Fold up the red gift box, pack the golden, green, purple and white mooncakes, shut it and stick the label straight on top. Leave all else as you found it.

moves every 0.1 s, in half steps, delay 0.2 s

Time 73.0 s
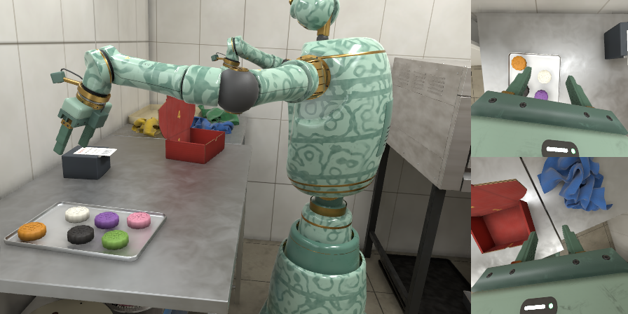C517 R485560659475596508531501595050e556529692 L405565465455589511531504595069e501523446

R498558501e498522513 L496556502e497552499
R501548502500500500500e498526513 L500548500e499544498
R503544501e495528512 L504542498500500500500e498542496
R502544499e495530512 L502542499e498542496
R500542500e495530512 L500544500e501540497
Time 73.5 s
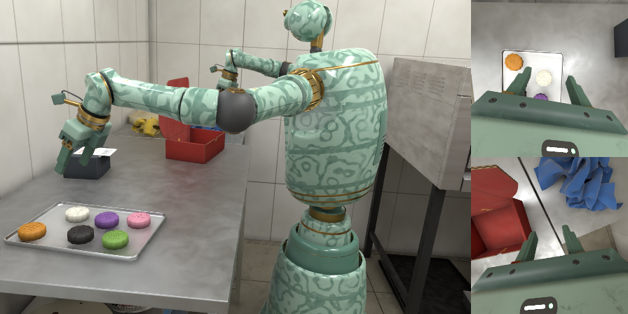C517 R484572659476597508531500595050e556532695 L405577465455589510530504595069e500535446

R502536499e495528512 L500536500e503536496
R504524498e496520509 L504524500e503532496
R504508498501500502500e498504505 L504506498501500502500
hold
hold
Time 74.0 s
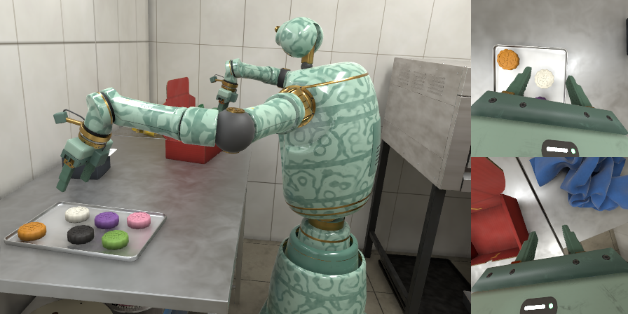C517 R484583659476597507531500595050e554540698 L405587465455589511530504595069e500545445

hold
L499502503
L500504500
L504516495
L507538492502500499500
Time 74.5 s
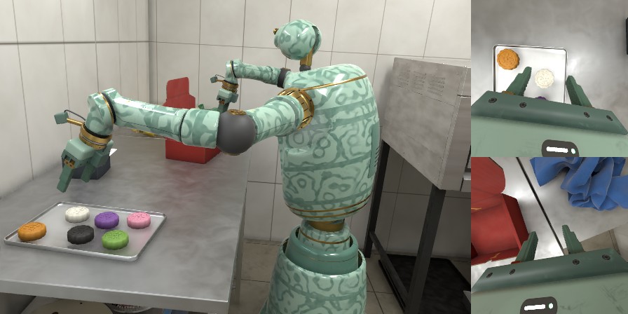C517 R484582659475597508531500595050e555539698 L405587465455589511530504595069e501545444

L509562491506500499500
L511576490506500499497
L509568491
L504550495500498500497
L502526499
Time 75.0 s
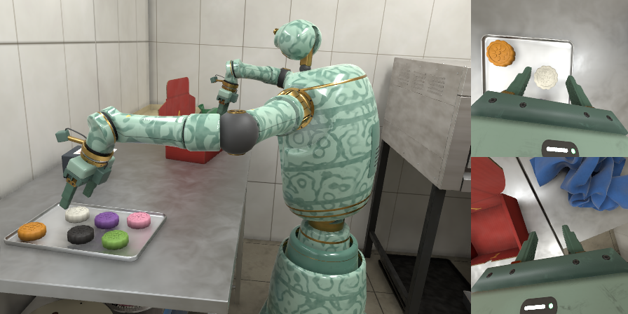C517 R484582659475597508531500595050e555539698 L406599463456589514531501595068e502545444

hold
L502498499
L502500499500500500497
hold
L500500500500500500497
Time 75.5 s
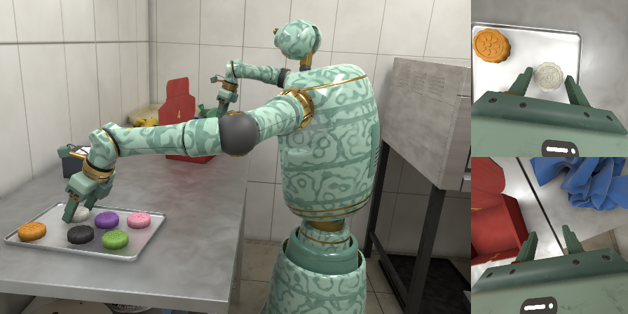C517 R484582659475597508531500595050e555539698 L407606463455589513530501595065e502545444

hold
L500498500500500500497
hold
L503498501500500500497
hold
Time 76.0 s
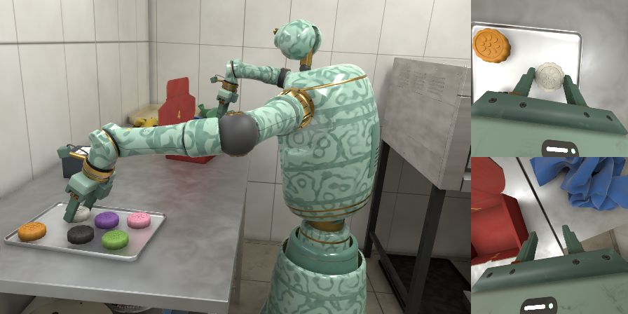C517 R484582659475597508531500595050e555539698 L407606463456589513530501595056e502546444

L502498499501500502497
hold
hold
L500500500500500500497
hold
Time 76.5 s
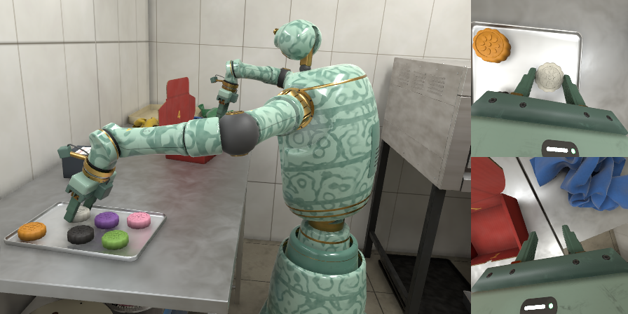C517 R484582659475597508531500595050e555539698 L407606463455588514530500595053e503545444

hold
R498496501500492500500 L501476502
R493494504500484500500 L503452505
R488492506501474497500 L512432523
R484492508501466497497 L521428548500502500497
R481490507500460500500 L531446572
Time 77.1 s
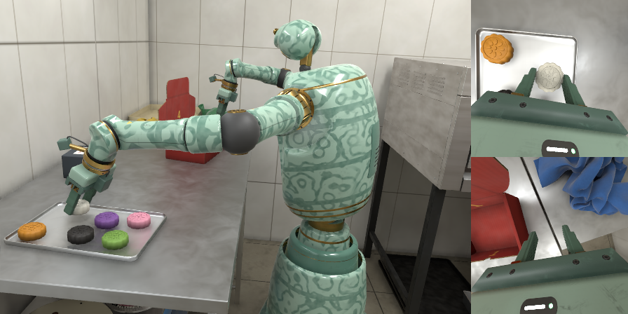C517 R483582659475597506524500597050e555540698 L407600464455588513530501596051e503544443

R481490507500460500497 L539470592
R481490507502460499500 L545486603501500497500
R481488507502460499500 L543490604
R481488507500460500500 L544490606
R483488507500462500497 L546488605
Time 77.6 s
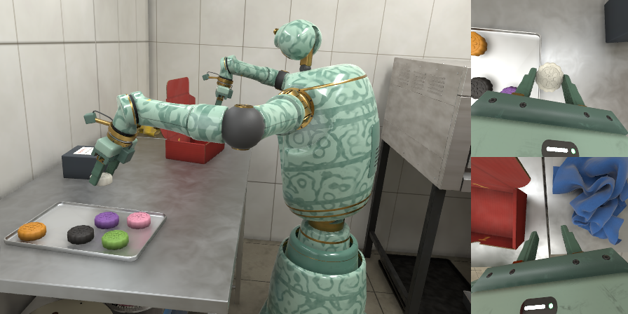C517 R478579661476597498488499599045e553542698 L416590485455589513530501595051e505541443

R482490509502462499500 L546488605
R481488507502460499500 L543488604
R481490507502460499500 L543490604e446538535
R483490507502460499497 L543488604
R484490508501462497500 L545488603
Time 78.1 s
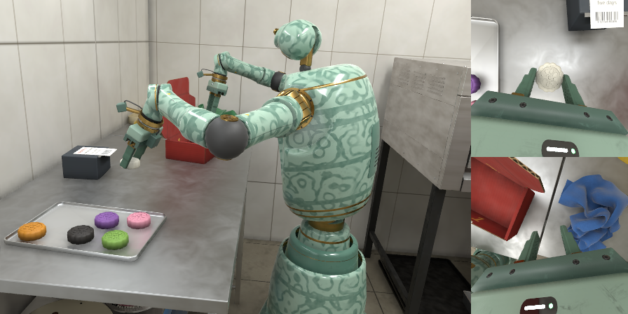C517 R473576663479597490454499589042e549543696 L428587512455588513530501595051e497548447

R484488508499462498500 L547490602
R482488509500460500500 L544488601
R482488509502460499500 L545488603
R482488509502460499500 L543488604
R483488507500460500496 L543490604
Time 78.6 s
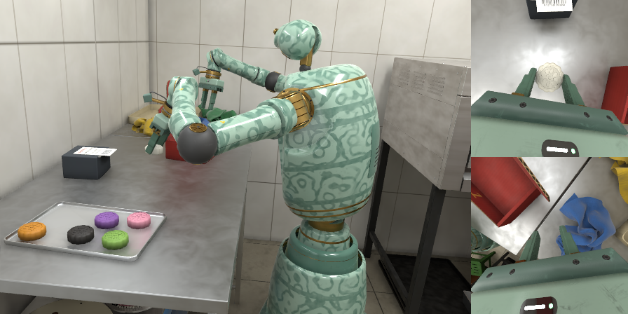C517 R469574666485598484425500567039e543544693 L439584539455588514530501595051e480557462

R484490508500462500500 L541490605
R485490510502464499500 L539492604
R488490506502470499500 L536494608
R491492505500478500500 L532498609e469484613
R496496502501488502500 L530498609e479490615
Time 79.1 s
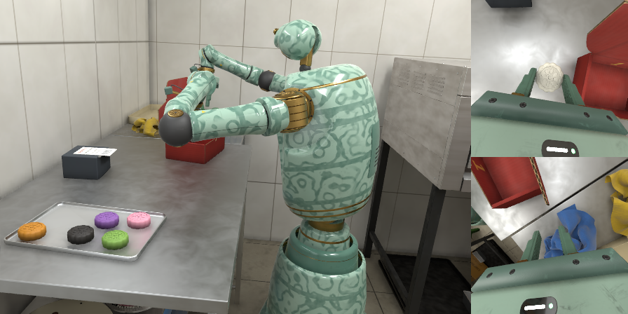C517 R464571668493598480407501537035e536542688 L450582567455588513530501595051e464555487

R500498500 L525500609e490492614
L524502607e499494611
L523502610e507498609
L524502611e514502610
L523504610e522506608
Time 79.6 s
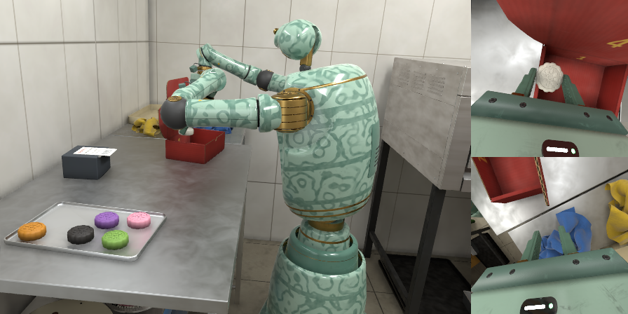C517 R463571668494598480405500530035e534542686 L457582595455589513530501595051e459551518

L522512606e530514601
L516524600e537526591
L503556575e535552563
L488584547e527572531
L483590523
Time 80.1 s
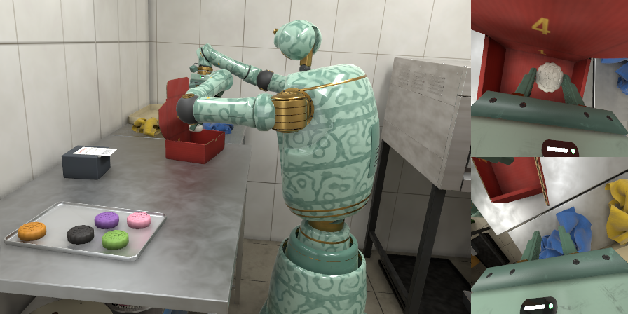C517 R463571669494598480405500530035e534542686 L462586623456589513530501595051e466553545

L484580508
L489558501
L496538497501500502515
L498518496
hold
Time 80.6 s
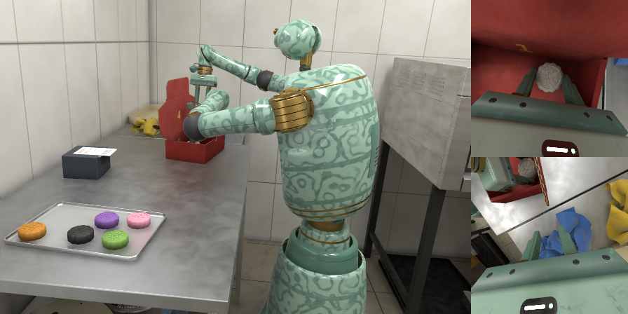C517 R463571669494598480405500530035e534542686 L459605628456589513530501595051e471567549

hold
hold
hold
L504478498
L507452496500500500503
L510418493
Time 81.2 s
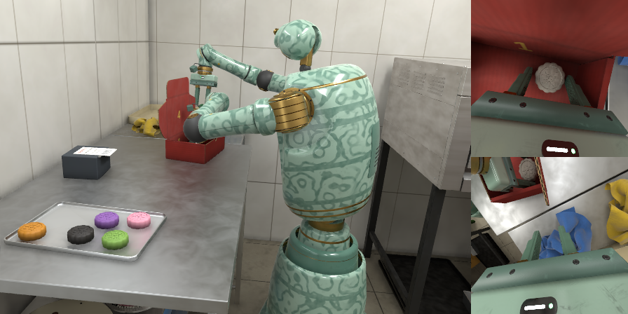C517 R463571669494598480405500530035e534542686 L459606627455588514530501595066e471568549

L510402484
L503410453
L495436421
L486464395e463474407
L482484388e468490395
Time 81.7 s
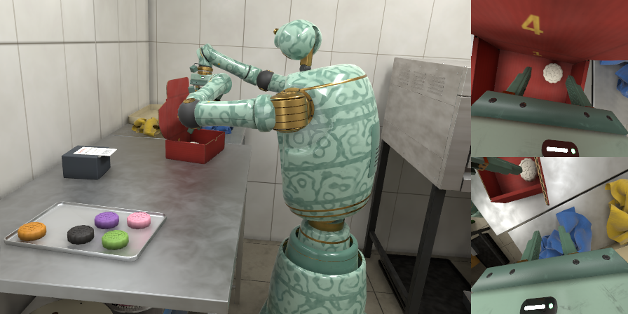C517 R463571669494598480405500530035e534542686 L460586621455588514530500595069e467556547

L481494381e475496387
L481494381499498498503e484498387
L482494383e493500384
L479496382e503504385
L476496381497498499500e512506381
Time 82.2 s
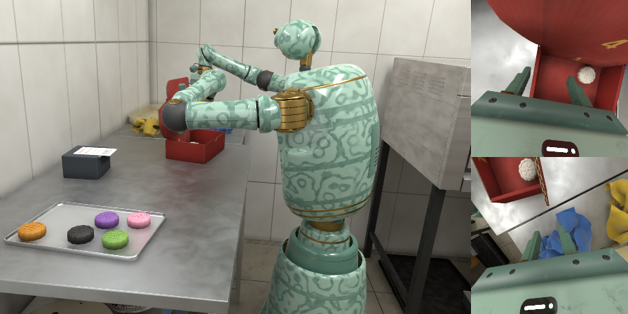C517 R463571669494598480405500530035e534542686 L455582595455588515530500595071e460553519

L475498382497496499500e521508385
L469500385499490498500e531508387
L463502386499486498500e539508389
L457504387498484501500e545506400
L455506388498482501500e549506409
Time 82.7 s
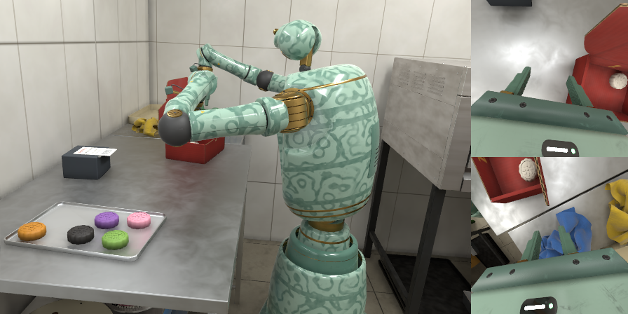C517 R463571669494598480405500530035e534542686 L448582562455588513526499597072e464555489

L452506390498480501500
L450506391500478500500
L451506393500478500500
L450506391498478501500
L451506393498478501500
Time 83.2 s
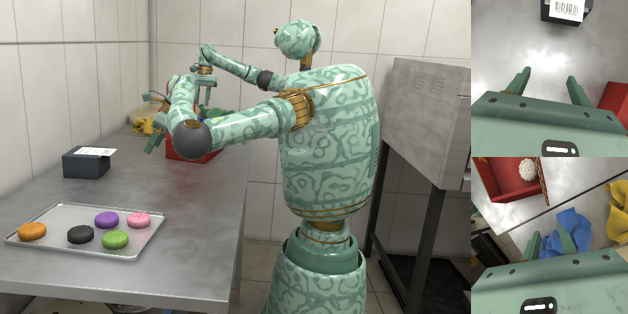C517 R463571668494598480405500530035e534542686 L435583534453588505509500600072e477556465

L450506391498478501500
L452506390500478500500
L452506392500478500500
L452506394499478503500
L451506393499478503500
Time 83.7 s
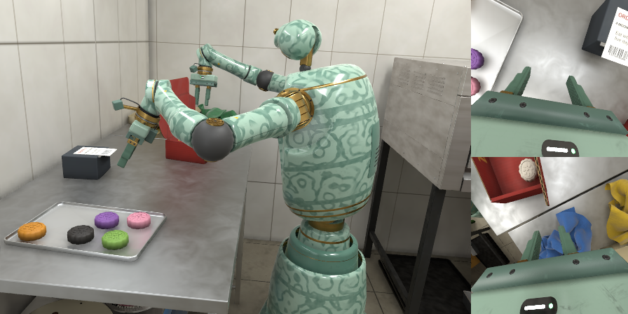C517 R463571669494598480405500530035e534542686 L423585508454589496491500600072e489552452

L452506392498478501500
L452504392500480500500
L452506394500480500500
L452506394499478503500
L451506393499478503500
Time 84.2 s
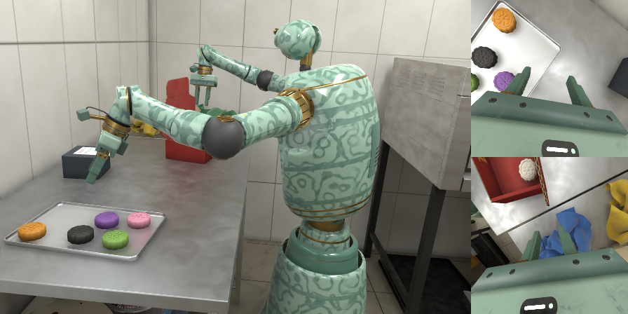C517 R463571668494598480405500530035e534542686 L409587477456589486471500596072e495549448

L452506394498480501500
L450510395500480500500
L454516402498484501500
L462520423498490501500
L472518447
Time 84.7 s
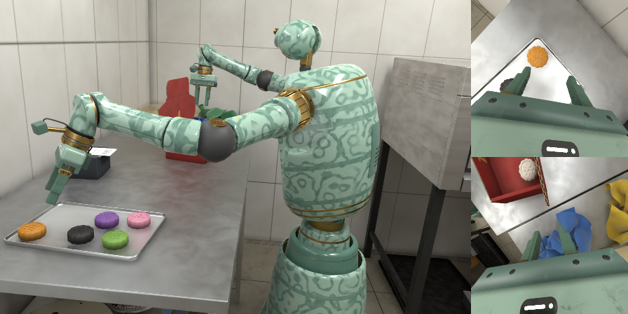C517 R463571668494598480405500530035e534542686 L396590449459589479454500589072e491552451

L486512473499498503500
hold
hold
hold
hold
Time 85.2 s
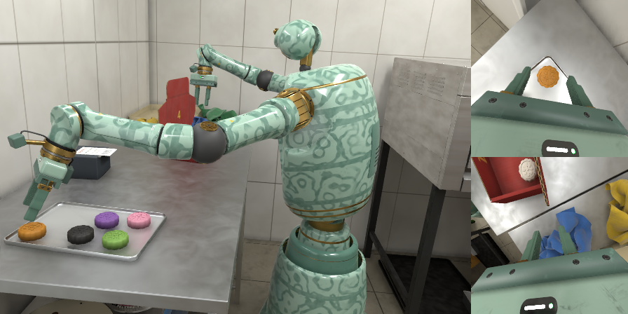C517 R463571668494598480405500530035e534542686 L391594439459588477451500587072e486554456

hold
L501498502
hold
L501498502
L501498502
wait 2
L501510502
L500524504500500500497
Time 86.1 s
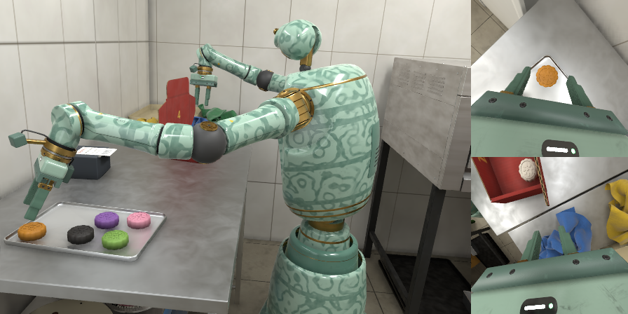C517 R463571668494598480405500530035e534542686 L391593439459588477451500587072e486554456

L500540504
L500550504500500500497
L501546502
L502534499
L502516499
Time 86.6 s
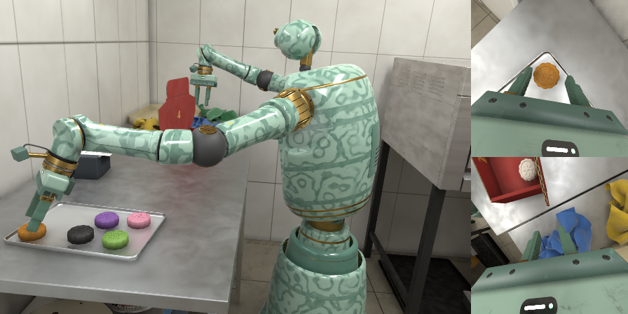C517 R463571668494598480405500530035e534542686 L391602440459588477451500587066e486557456

hold
hold
L500498500500500500497
hold
L503500501500500500497
L503500501
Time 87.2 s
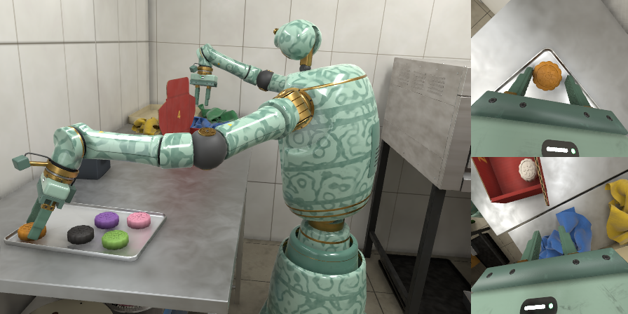C517 R463571668494598480405500530035e534542686 L391606440459588476451500587063e486558456

L502498499500500500497
hold
L500498500500500500497
hold
L500498500500500500497
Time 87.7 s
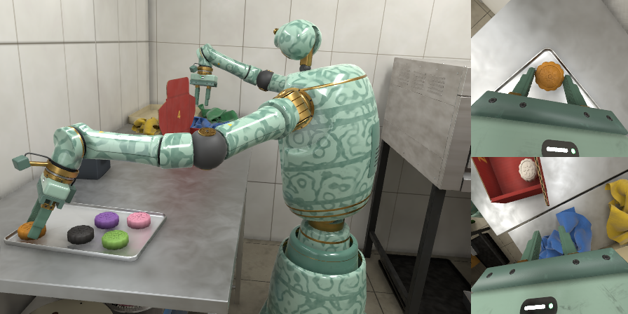C517 R463571668494598480405500530035e534542686 L391606440459588476451500587057e486558456

hold
hold
L503498501500500500497
hold
L502500499
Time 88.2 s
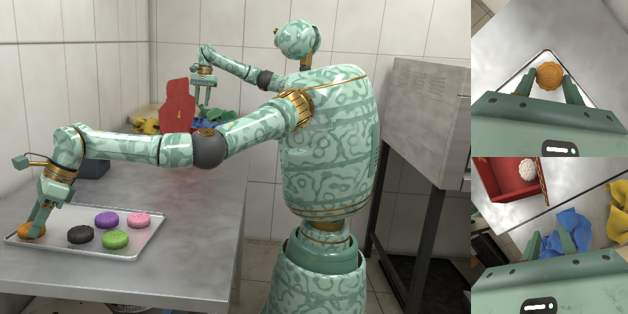C517 R463571668494598480405500530035e534542686 L391606440459588476451500587053e486558456

hold
L502496499
L502476499500500500497
L502454504
L510434524500504500500
L523428549500510500500
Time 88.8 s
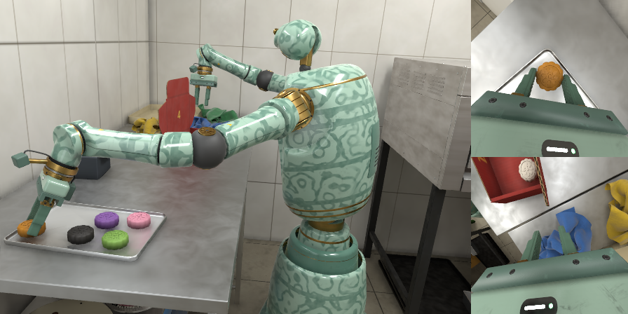C517 R463571668494598480405500530035e534542686 L391604440460588476451501587051e486558456

L537444575500514500500
L545472594500518500500
L549490603502520499500
L551492606502520499500
L551492606502520499500
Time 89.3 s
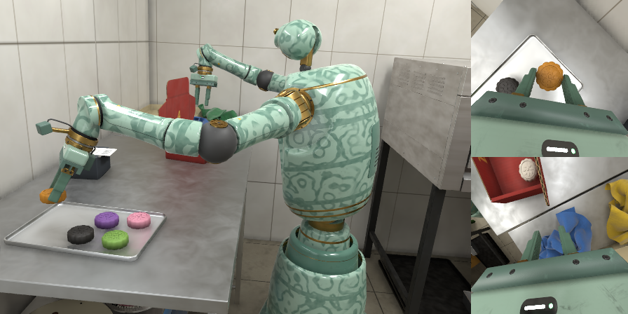C517 R463571668494598480405500530035e534542686 L399590457457588481461501592051e491552451

L551492606502520499500
L551492606501520497500
L551492606501520497500
L551492606502520499500e487502509
L551492606502520499500
